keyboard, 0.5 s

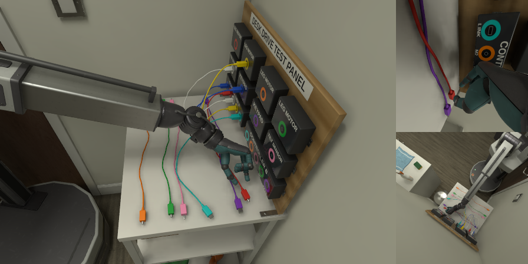R 144 606 389, 24 65 -72, 95 2 33, 9, tips 15 27 122, 16 67 123, 6 36 87, -8 32 78, -18 33 70. Base. Camera 644, 2 72 69, 100 -2 0

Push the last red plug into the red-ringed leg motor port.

> d8 f15 s25 k1 q1 x1
